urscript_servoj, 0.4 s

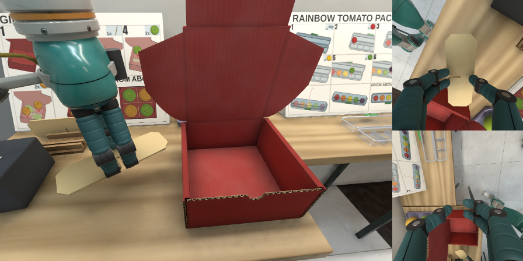R joints 92 63 -65 101 94 -90 -147, 496 -187 254, 9 5 -99, -90 -42 -10, 20, tips 0 -19 146, 12 18 147, -12 18 147. L joints 81 72 -82 138 -103 75 140, 305 196 107, 0 -1 -100, 57 82 -1, 35, tips 0 30 145, 12 -23 146, -12 -22 147. Torso joints 470. Base. Head 20 37. Camera 189 30 274, 75 27 -61, 34 -94 0
servoj([1.6108, 1.1070, -1.1306, 1.7625, 1.6353, -1.5760, -2.5578]) # right
rq_move(215) # right
set_thumb([0.000, -0.019, 0.146]) # right
set_index([0.012, 0.018, 0.147]) # right
set_middle([-0.012, 0.018, 0.147]) # right
servoj([1.4180, 1.2561, -1.4367, 2.4066, -1.7919, 1.3156, 2.4490]) # left
rq_move(184) # left
set_thumb([0.000, 0.030, 0.145]) # left
set_index([0.012, -0.023, 0.146]) # left
set_middle([-0.012, -0.022, 0.147]) # left
set_torso([0.470])
set_base([0.000, 0.000, 0.0000])
set_head([0.3495, 0.6505])

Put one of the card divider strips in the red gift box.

servoj([1.6081, 1.1055, -1.1321, 1.7607, 1.6345, -1.5744, -2.5590]) # right
set_thumb([0.000, -0.020, 0.145]) # right
servoj([1.4613, 1.2265, -1.4349, 2.4076, -1.7538, 1.3312, 2.1716]) # left
rq_move(213) # left
set_thumb([0.000, 0.023, 0.144]) # left
set_index([0.012, -0.019, 0.145]) # left
set_middle([-0.012, -0.015, 0.145]) # left
set_head([0.3492, 0.6481])
